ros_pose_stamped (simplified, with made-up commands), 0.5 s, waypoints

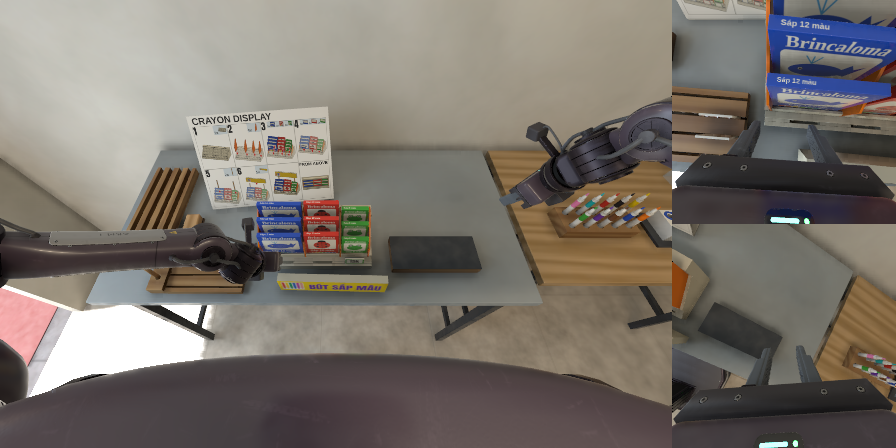R 512 -399 291, 38 0 -92, 52 -83 21, 34. L 449 194 80, 45 1 -89, 0 -100 -1, 66. Base. Head 0 57. Camera 125 -1 774, 54 0 -84, 0 -100 0
right_pose: {position: {x: 0.5115, y: -0.3991, z: 0.2908}, orientation: {x: 0.938, y: 0.287, z: 0.188, w: 0.057}}
right_gripper: {position: 0.0341}
left_pose: {position: {x: 0.4490, y: 0.1936, z: 0.0801}, orientation: {x: -0.973, y: 0.001, z: -0.229, w: 0.003}}
left_gripper: {position: 0.0663}
base: {forward: 0.0000, left: 0.0000, turn_left: 0.000}
head: {pan: 0.001, tilt: 0.999}

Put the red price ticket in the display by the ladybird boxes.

right_pose: {position: {x: 0.5114, y: -0.3984, z: 0.2908}, orientation: {x: 0.938, y: 0.287, z: 0.188, w: 0.057}}
left_pose: {position: {x: 0.4495, y: 0.3063, z: 0.0731}, orientation: {x: -0.969, y: 0.001, z: -0.246, w: 0.003}}
base: {forward: 0.0000, left: -0.0002, turn_left: 0.000}
